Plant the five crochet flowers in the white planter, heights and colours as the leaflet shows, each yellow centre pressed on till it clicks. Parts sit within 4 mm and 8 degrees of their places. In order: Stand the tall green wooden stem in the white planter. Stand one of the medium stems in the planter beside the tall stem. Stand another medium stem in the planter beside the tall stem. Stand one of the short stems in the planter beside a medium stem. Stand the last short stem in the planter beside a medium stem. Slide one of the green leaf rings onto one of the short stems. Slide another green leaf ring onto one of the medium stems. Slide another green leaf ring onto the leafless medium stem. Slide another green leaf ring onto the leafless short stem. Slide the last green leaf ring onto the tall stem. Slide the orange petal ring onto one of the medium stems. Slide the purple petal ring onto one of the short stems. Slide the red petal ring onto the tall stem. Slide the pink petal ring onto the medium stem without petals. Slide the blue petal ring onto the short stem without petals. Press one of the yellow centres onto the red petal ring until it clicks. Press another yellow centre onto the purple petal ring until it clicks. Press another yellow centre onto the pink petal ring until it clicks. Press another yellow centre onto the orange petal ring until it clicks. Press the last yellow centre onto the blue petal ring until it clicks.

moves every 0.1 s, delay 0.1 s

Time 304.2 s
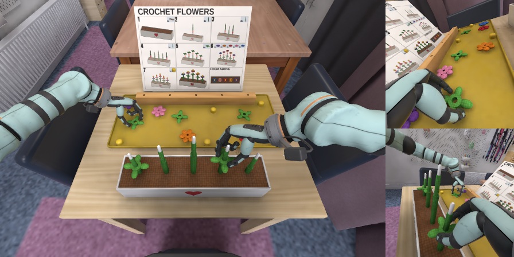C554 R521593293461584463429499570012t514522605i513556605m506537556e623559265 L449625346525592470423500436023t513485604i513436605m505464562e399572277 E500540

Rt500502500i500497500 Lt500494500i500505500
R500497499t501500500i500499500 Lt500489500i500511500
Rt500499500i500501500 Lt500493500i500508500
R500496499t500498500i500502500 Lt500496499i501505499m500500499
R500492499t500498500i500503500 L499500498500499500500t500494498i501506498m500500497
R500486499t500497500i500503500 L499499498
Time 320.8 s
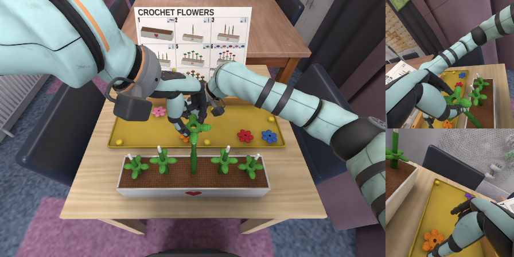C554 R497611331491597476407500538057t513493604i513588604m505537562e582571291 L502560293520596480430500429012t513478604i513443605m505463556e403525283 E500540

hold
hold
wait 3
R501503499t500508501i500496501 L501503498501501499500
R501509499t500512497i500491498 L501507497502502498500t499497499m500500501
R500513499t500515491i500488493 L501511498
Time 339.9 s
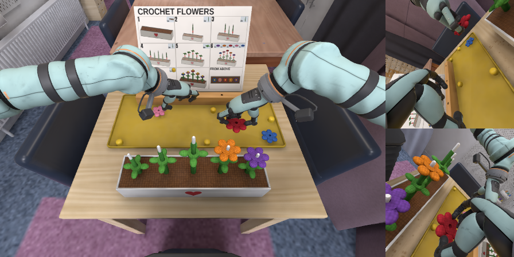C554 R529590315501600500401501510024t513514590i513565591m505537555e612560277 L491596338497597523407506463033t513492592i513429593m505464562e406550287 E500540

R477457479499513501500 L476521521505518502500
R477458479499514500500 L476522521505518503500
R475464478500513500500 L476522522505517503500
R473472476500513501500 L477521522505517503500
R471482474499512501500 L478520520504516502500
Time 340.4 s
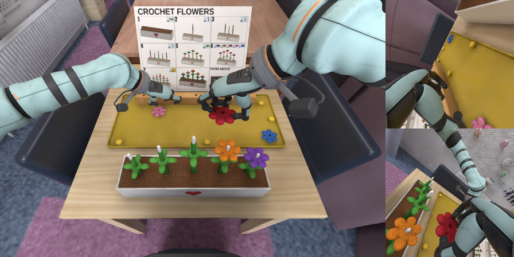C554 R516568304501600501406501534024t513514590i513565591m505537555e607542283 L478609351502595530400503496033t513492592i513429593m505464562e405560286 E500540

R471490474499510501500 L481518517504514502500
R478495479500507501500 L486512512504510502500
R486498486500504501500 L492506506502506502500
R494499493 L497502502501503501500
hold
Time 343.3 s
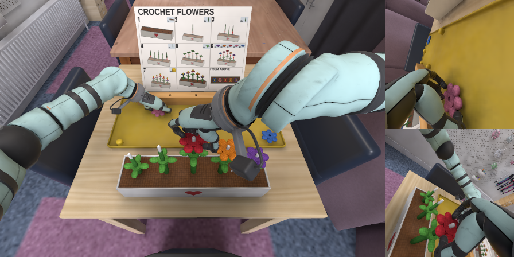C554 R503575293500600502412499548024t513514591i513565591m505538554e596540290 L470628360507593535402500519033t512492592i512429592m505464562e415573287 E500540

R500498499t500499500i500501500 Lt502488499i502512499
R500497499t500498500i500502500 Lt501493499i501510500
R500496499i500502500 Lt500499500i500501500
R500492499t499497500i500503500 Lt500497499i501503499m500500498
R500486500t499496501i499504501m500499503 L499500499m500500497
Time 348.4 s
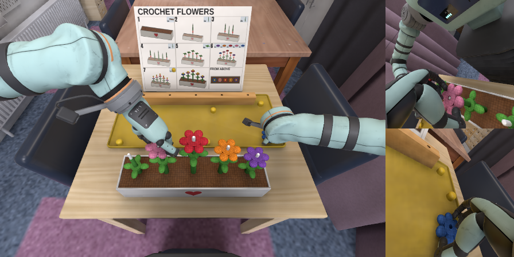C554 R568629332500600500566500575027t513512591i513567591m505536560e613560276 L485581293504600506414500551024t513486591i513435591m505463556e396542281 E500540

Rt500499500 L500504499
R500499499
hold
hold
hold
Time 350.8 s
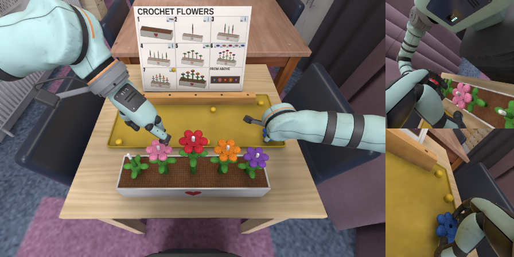C554 R568625331500600500566500576024t513514590i513565591m505537557e613558276 L479573297504600506411500546033t513492592i513430592m505464561e392538277 E500540

R466481497500495500500m500501499e482494517 L467522522498488501500
R459480496500493500500m500501499 L468528521498489501500
R455479496500492500500 L469531521499489501500e489510488
R453478495500493500500 L470531520499488501500
R453478495500493500500 L470531520499488501500
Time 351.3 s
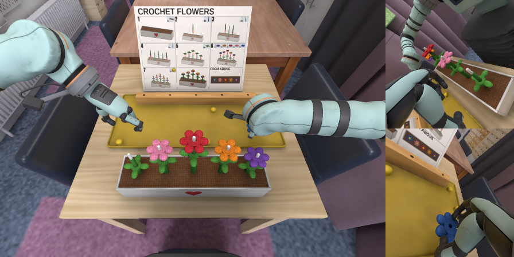C554 R549615330500600500557500582024t513514590i513565591m505538554e604554284 L460586310502600503403501526033t513492592i513430592m505464562e384542268 E500540

R454478495500492500500 L470531521500488501500
R454479495500492500500 L472530520500489501500
R454479495500493500500 L474527517499490501500
R455479495500493501500 L480521513499492501500
R455478495500492501500 L487513509500495501500
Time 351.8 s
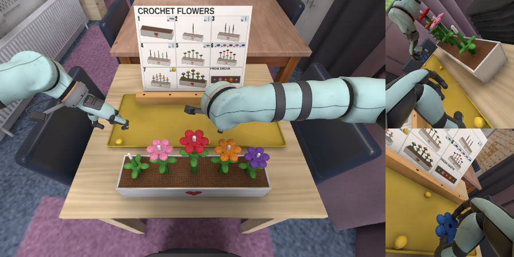C554 R523604327501600500545499589024t513515590i513565591m505538554e586549295 L444603321501600500400501504033t513492592i513430592m505464562e381549265 E500540

R455478495500492500500 L494506504501497501500
R455478495500493501500 L499501501
R455478495500492501500
R455479495500492501500e462497501
R455479493500492501500e463499499
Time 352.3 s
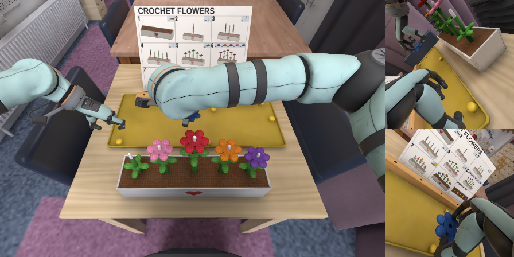C554 R498592325501600500532500595024t513515590i513565591m505538554e565542299 L440608324500600500400500499033t513492592i513430592m505464562e381551264 E500540

R456479490501490501500
R459481484501489500500
R462482476500490501500
R469485466500491501500
R478489458501492501500e480492495
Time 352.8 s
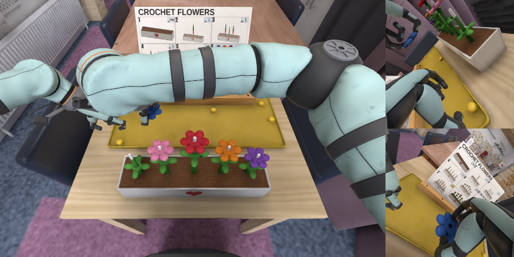C554 R474583318501600500514500599024t513515590i513565591m505538554e545538297 L440608324500600500400500499033t513492592i513430592m505464562e382551265 E500540

R487494455501492501500 L501498498
R494498456500493500500
R499499464499495500500
R501499475499497500500
R501499486499498500500
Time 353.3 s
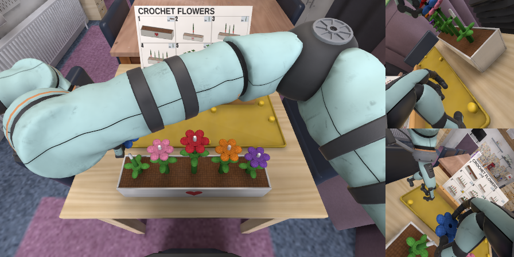C554 R467580296500600501501499600024t513515590i513565591m505538554e538531294 L441608324500600500400500499033t513492592i513430592m505464562e382551264 E500540

hold
hold
R502498499
hold
R501498499
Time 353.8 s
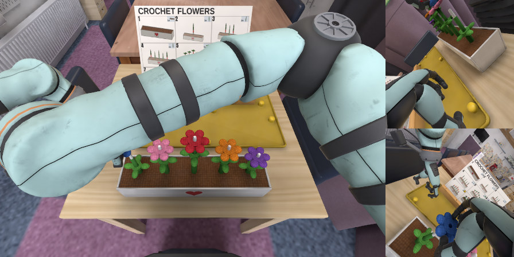C554 R467580292500600500499500600024t513515590i513565591m505538554e537530294 L441608324500600500400500499033t513492592i513430592m505464562e382551264 E500540

hold
L502498499
hold
hold
L501498499
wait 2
Lt500501502i499497504
Lt502506508i499492510
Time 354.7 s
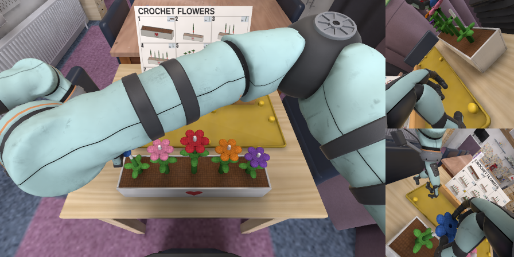C554 R467580293500600500499500600024t513515590i513565591m505538554e537530294 L441608324500600500400500499033t513492592i513429593m505464562e382551265 E500540

Lt501512511i499486511
Lt500516508i500488507
Lt500513504i501494503
Lt499507500i501496500
hold
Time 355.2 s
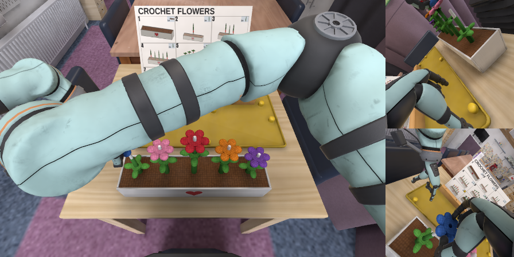C554 R467580293500600500499500600024t513515590i513565591m505538554e537530294 L441608324500600500400500499059t514510603i512413604m505464562e382551265 E500540

hold
R502501498501500502500 L501503499t499493501i500502501
R502503497502499505500 L501508499t500488501i500508501
R502507498502499505500 L501511499t500484501i500511501
R502511499501500504500 L501514500t500487500i500511500
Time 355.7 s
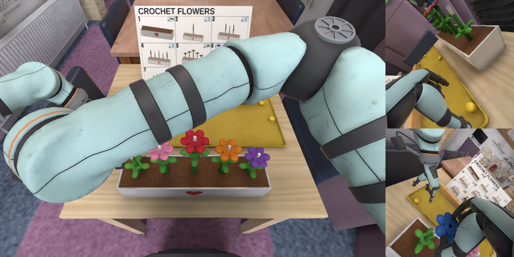C554 R467582292496600502498498600024t513515590i513565591m505538554e538531294 L441610324500600500400500499049t513502604i513417605m505464562e382552265 E500540

R502512498 L501515500t500487500i500512500
R502511498 L501515499500500500500i500513500
R501510499 L501515498t500492500i500513500
R501509499t501503500 L501514499t500496500i500505500e504507504
R501509499 L501513499i500504500
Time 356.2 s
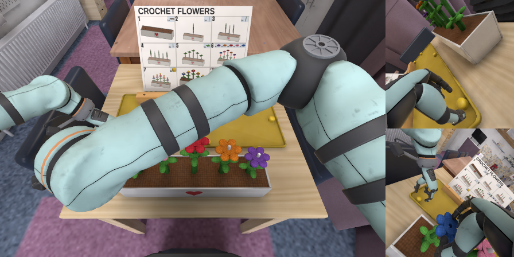C554 R467589292493600502498498600024t513515590i513565591m505538554e539536295 L441620324500600500400500499024t512486604i513436605m505464562e383557265 E500540

R501508499 L501511499t500498500
R501504499 L501507499i500504500
L500504499i500501500
Lt500497500i500502500
R501499499 Lt500499500i500499500
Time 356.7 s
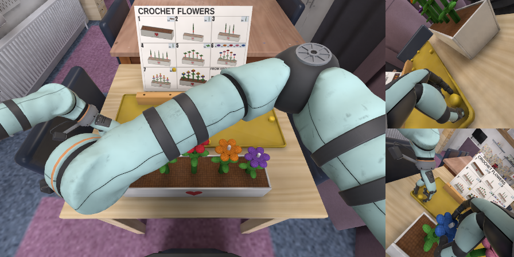C554 R467592292493600502498498600024t513515591i513565591m505538554e539539295 L441625324500600500400500499020t513484604i513439605m505464562e384560266 E500540

hold
Lt500501500i500499500
Rt500502499 Lt500498500i500502500
Rt500501500i500499500 Lt500492500i500508500
R501498499t500499500i500501500 Lt500488500i500511500
R501497499t500499500i500502500 Lt500498500i500502500
R501496499t500498500i500502500 Lt501495499i501505499m500500499
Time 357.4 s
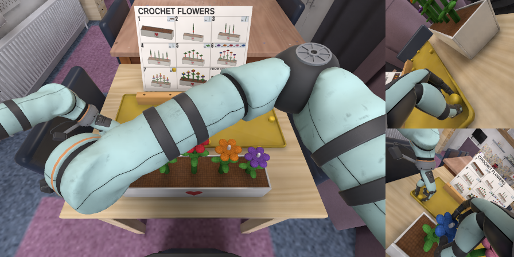C554 R467592292493600502498498600025t513514591i513566591m505538554e539539295 L441625324500600500400500499009t512476605i513445606m505464562e384560266 E500540

R501491499t499497500i499503500 Lt501495498i501505498m500500497
R501485499t500495502i500504502m500500501 Lt501493498i501507498
R502479500i500503501m500499504 Lm500500497
R506474503t500497501i500502501m500500505 L501497499m500500497
R516473513500500502500m500500505e524494505 L501493499
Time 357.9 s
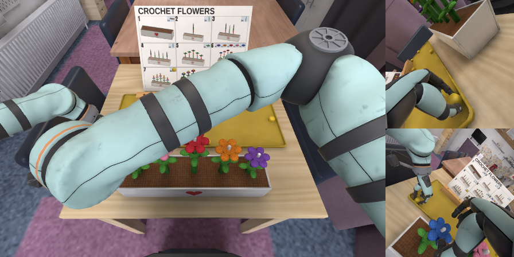C554 R468585293493600502498498600032t513509592i513570592m505537557e540534295 L441625324500600500400500499008t513475604i513446605m505464559e384560266 E500540

R526474524500500504500m500500504e538503508 L502487498m500500497
R533476530500500504500m500499503e545506507 L507479496500499500500
R535478530500500504500e547509505 L513472493500497500500
R538484529500500503500m500500501e547512502 L521466489500495500500m500499498
R541492527500500503500e548517499 L527463485499493500500
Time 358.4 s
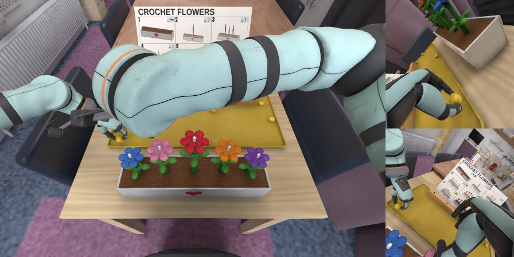C554 R483572307486599501498498600032t513508592i513571593m505536562e560534298 L445615322500600500400500496008t513475604i513446605m505463555e382555265 E500540

R544500524500500504500e550524495 L529460484500492500500
R546508521500501504500e550530490 L530461484500492500500
R546514519500501504500 L531461484499492499500
R545518517500500504500 L531461484499493499500
R544519516500500504500 L530462484500493500500
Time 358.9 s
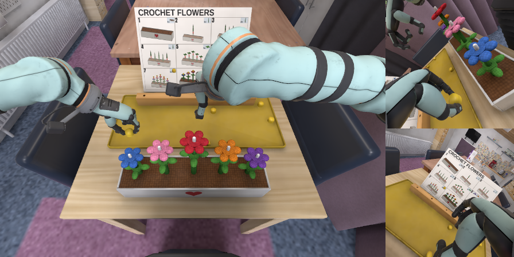C554 R506576321479598501499499600033t513508592i513571593m505537562e587547294 L461595314500600500402500481009t513475604i513446605m505462554e382543265 E500540

R544519516500500504500 L530461484500492500500
R544519516500500504500 L530461484500492499500
R545518516500501504500 L530461484500492499500
R545518516500501503500 L531462484499492500500
R544519516500500503500 L532464483499491500500
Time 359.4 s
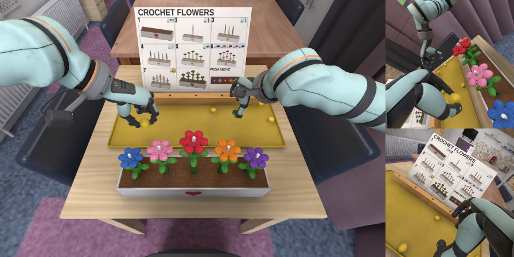C554 R531587330471596500499499600033t513508592i513571593m505537562e610559279 L477574306500600500406500466009t513475604i513446605m505462554e386532270 E500540

R544519517500500504500 L535470481500491499500
R544518516500500504500 L538477479500492499500
R544518516500500504500 L538486479500493500500
R544519516500501504500 L535493481500494500500
R544519516500501504500 L525498486500496499500
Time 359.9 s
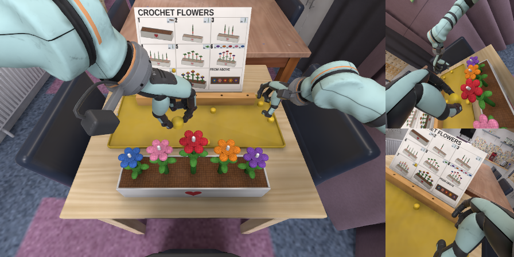C554 R555598340464593500499500600033t513508592i513571593m505537562e623562264 L497562296499600500412499452009t513475604i513446605m505462554e401520280 E500540

R543518516500500503500 L514499491500498499500
R539516515501500503500 L506499495
R534514513501501503500
R525510509
R515505504500500501500
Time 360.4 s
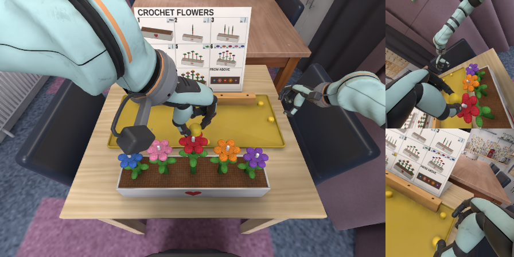C554 R576608349458591500499500600033t513508592i513571593m505537562e626565258 L503562293500600500414500450009t513475604i513446605m505462554e408517284 E500540

R506501501
hold
hold
hold
hold
hold
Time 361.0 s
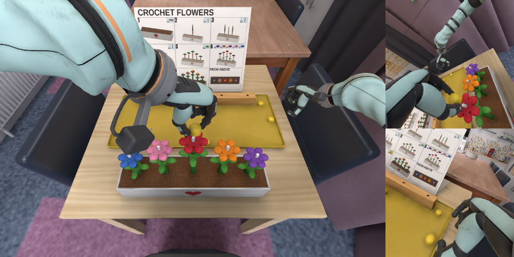C554 R579609350457590500499500600033t513508592i513571593m505537562e626566257 L503562293500600500413500450009t513475604i513446605m505462554e408517284 E500540

R498498499 L497499499
hold
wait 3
Rt500498503i499502504
Rt501494509i499508510
Rt502488511i500514511
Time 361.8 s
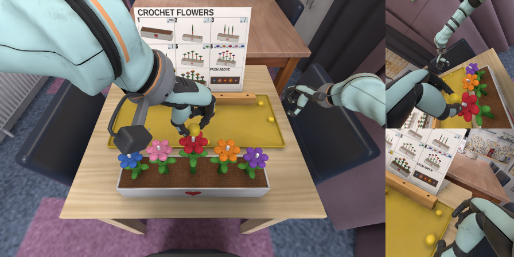C554 R579609350457590500499500600034t513508593i513571594m505537562e626566258 L502562293500600500413500450009t513475604i513446605m505462554e408517284 E500540

Rt500484508i501512507
Rt500489503
Rt499495500i501504500
Rt499498499
hold
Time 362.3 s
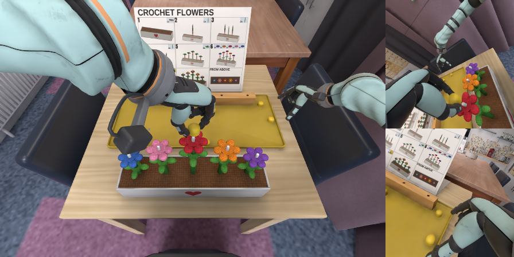C554 R579609350457590500499500600058t514491604i513587604m505537562e626566258 L502562293500600500413500450009t513475604i513446605m505462554e408517284 E500540

hold
Rt500499500
hold
R499499499t500508502i499497501 L499499499
R499503499t500514501i499491501 L499501498502499500500
R499507499t500515501i500488501 L498504498503499499500
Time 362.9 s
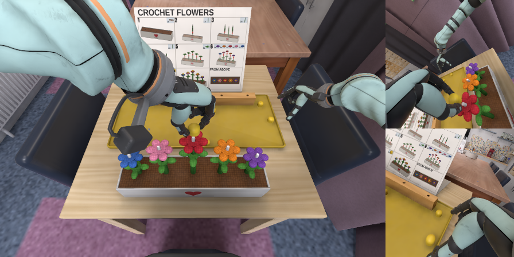C554 R579610350457590500499500600055t513493604i513586605m505537562e626566258 L502562293500600500414500450009t513475604i513446605m505462554e408517284 E500540

R499511499t500511500i500489500 L498508498503500499500
R498514500500500499500t500511500i500490500 L498510498502500500500e499503501
R497515500t500512500i500489500 L499509499501500500500e501502502
R495515499t500505500i500489500 L499506499e500504502
R494513499t500503500i500496500 L499505499e501507502
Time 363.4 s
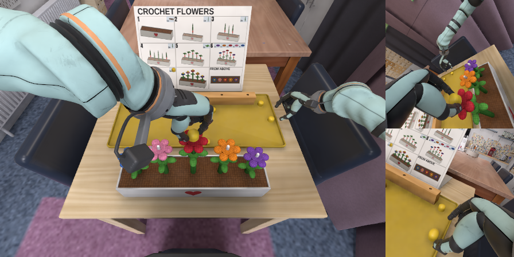C554 R578617350458591499499500600026t513513605i513567606m505537562e624569258 L502567293501600504414503449009t513475604i513446605m505462554e408518284 E500540

R492513498t500501500i500496500 L499504499
R493511499t500502500 L499503498
R494509499t500500499i500497500 L499503498
R495506499t501506499i501493499m500500499
R497503499t500501500i500498500m500500501
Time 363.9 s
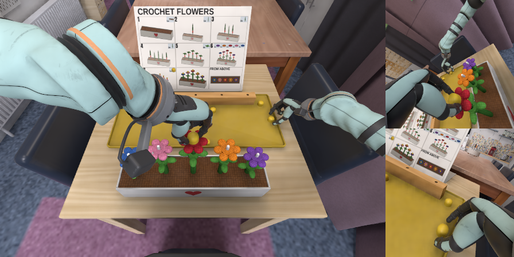C554 R575624350458591499499500600022t513515604i513562606m505537562e622574259 L502569293501600504414503449008t513475604i513446605m505462554e408520285 E500540

R498501499t500501501i500501500 L499499499
Rm500500501 L499498499
L499496499
L499496499
L500497499
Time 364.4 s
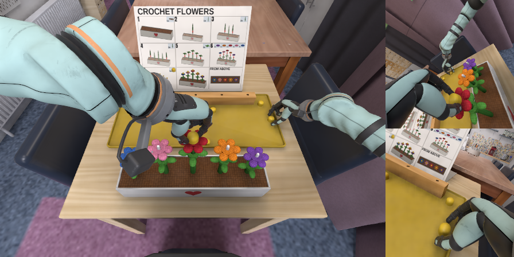C554 R574625350458591499499500600020t513517605i513561606m505537563e622575259 L502568292501600504414503449008t513475604i513446605m505462554e407520284 E500540

Rt500501499
L499498499
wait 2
L499499499t502495499i500505499
L499500499t502496499i500503499m500500501
L500501498t501497500i500503500m500500502
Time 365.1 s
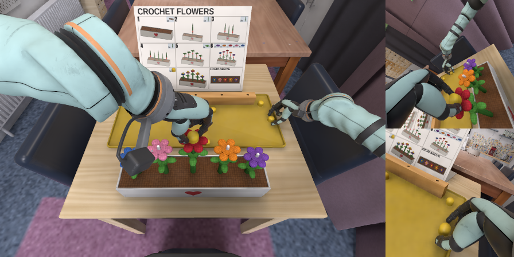C554 R574625350458591499499500600019t513518604i513561606m505537563e622575259 L502568293501600504414503449009t513475604i513446605m505462554e407519284 E500540

Li500502500m500501503
Lt500498500
L499499499m500500502
Lt499499499i500502499m500500502
hold
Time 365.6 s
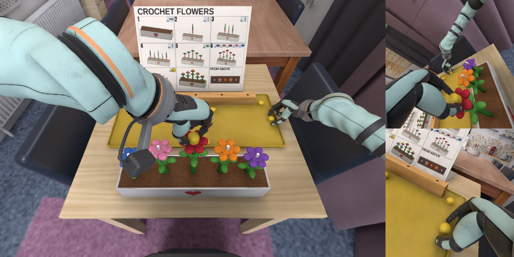C554 R574625350458591500499500600019t513518604i513561606m505537563e622575259 L502569292501600504414503449009t514475605i513445605m505463557e408520285 E500540

Rt500502501i500497500 Lt500499500
Rt500507501i500491500 Li500501500m500500499
Rt499511500i500489500 L499497499t501500500i500499500
Rt500505499i500495499m500500499 Lt501501500i500498500
Rt500506498i501494498m500500497 L499496499t500502500i500498500
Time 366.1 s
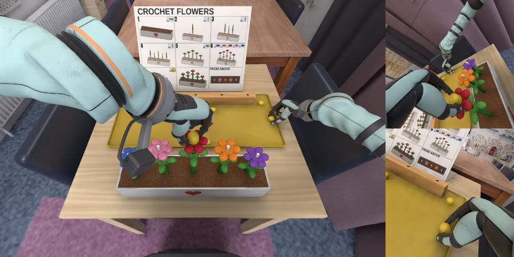C554 R574625350458591499499500600009t513523605i513554606m505537563e622575259 L502568293501600504414503449010t514476605i513444605m506463557e408520284 E500540

Rt501504499i501495498 L499492499t500503500i500497500
R500497499t501506499i501494499m500500497 L499487499t500506500i500495500m500500501
R499492499m500500497 L498483503501500500500t499509500i500493500m500500503
R498485498t500506499i500495499 L495484509m500500504
R495479493500497500500 L490501520502500501500m500500504
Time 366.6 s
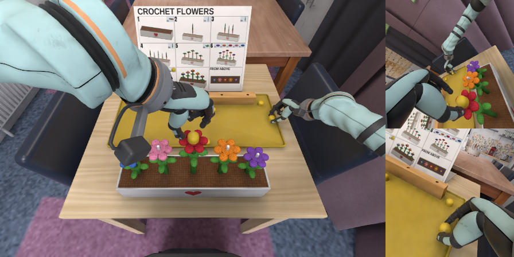C554 R574624349458591499499500600009t513524605i513554606m505537558e622574259 L502563294501600505414503449021t513484605i513437605m506464559e407517283 E500540

R492475487500493500500 L486519531502500502500
R485471479500488500500 L489527536502500502500
R480467472500483500500i501494499 L496529537503500501500
R479465468500481500500t501506498i501493498m500500499 L505530536503500502500
R479465467499481500500t501507498i501492498m500500498 L513530534503500502500
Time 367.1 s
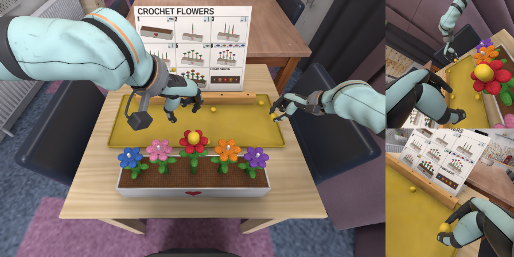C554 R567609339459591491478500598009t513524605i513554606m505537558e627566256 L498575312498600508414502450025t513487605i513435605m506464562e405526285 E500540

R478466467499481501500t501508498 L517530533504500502500
R477466467499481501500m500500498 L519530533504499502500
R478465468499481500500 L520529533504499501500
R478466468499480500500 L520529533504500501500
R479470470499480501500 L519529532504500501500
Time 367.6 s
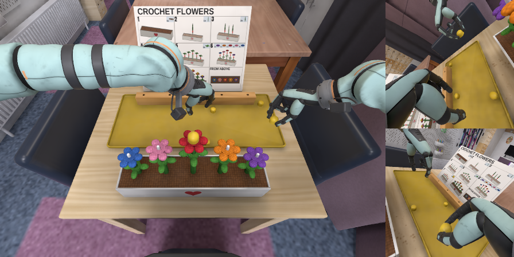C554 R556591321466591478446500584008t513524604i513553606m506537555e630556253 L507592332493599512414500449025t513487605i513435605m506464562e418539293 E500540

R480473472500481501500 L519529532504500502500
R480478470500483501500 L520529533
R478482467499484500500 L520529533504500501500
R476487465499484500500 L518527530504500501500
R476493465499485501500 L515523525503500501500
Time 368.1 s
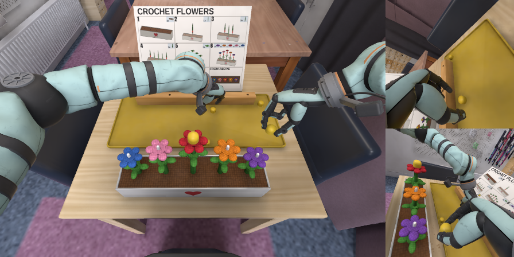C554 R545580304475591468422500562008t513524604i513553606m506537555e629552256 L518609351490598517414499450025t513487605i513435605m506464562e436552297 E500540

R481497472499489501500 L512516518503500501500
R488498482500493500500 L508508511
R493498491500496500500 L503502504
R497499497 L500499500
hold
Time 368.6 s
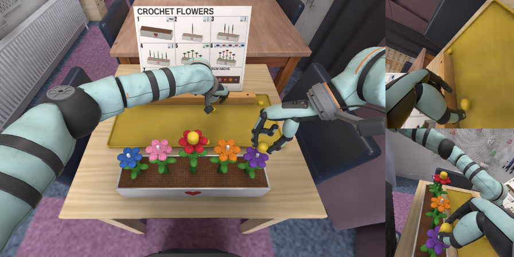C554 R538579293480591464413500550008t513524604i513553606m506537555e627553258 L522616358488598519414499449025t513487605i513435605m506464562e448558297 E500540

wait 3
L500498498
hold
hold
R498501497499500502500 L498502499t500496500i500502500
R498505497499500503500 L498507500
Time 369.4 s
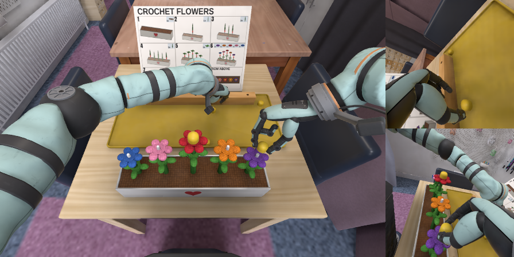C554 R538579294479591464413500550008t513524604i513553606m506537555e627553258 L522616358488597519414500450025t513487605i513435605m506464562e448558297 E500540

R498508497499499503500 L498512501t500492499i500506499m500500498
R498509498 L497514502t500499500i500501500m500500501
R499509499 L497513501t500496500i500504500m499500500
R499507499 L498510500t500502501i500499501m500500501
R499505498 L498505500t500502500
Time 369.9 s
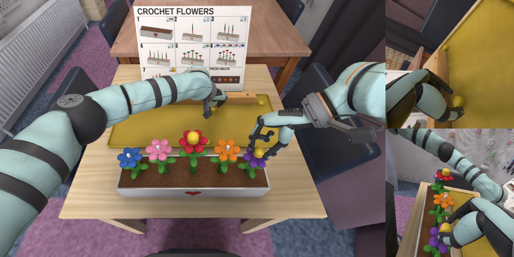C554 R538584293476589462413498549008t513524604i513553606m506537555e628557257 L522623359488598519414500450017t513481604i513439605m505464562e450563296 E500540

R499504498 L498502500
R499503499
R499502500 L499499498
R499501499
hold
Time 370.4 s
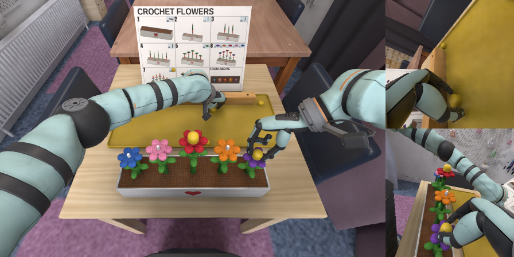C554 R538587293476589462413497549008t513525604i513553605m506537555e628559257 L521625360488597519414500449020t513483604i513438606m506464562e451564295 E500540

R500499499
R500497499
R499496499
R499496499t499506499m500501499
hold
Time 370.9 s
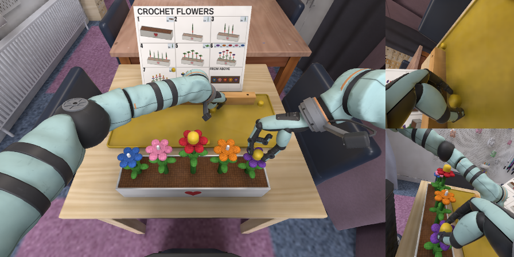C554 R538586293476589462413498549008t513525604i513553605m506537555e628558257 L521625360488597519414500450020t513483604i513438606m506464562e451564295 E500540

Rt500506499m500501500
R499498499m500500501
hold
Ri501494499
R499499499t501505499i501495499
R498501499m500499501
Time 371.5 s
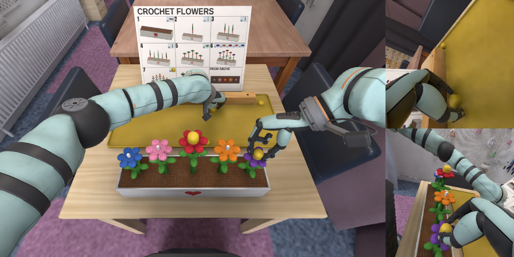C554 R538586293476589462413498549008t512524605i513553606m506538555e628558257 L521625360488597519414500449020t513483604i513438606m506464562e451564295 E500540

Rt501504499i501495498m500499502
hold
Rt500503499i500496499m500500502
Ri500497499
Rt500503500i500498500 Lt500497500i500504500
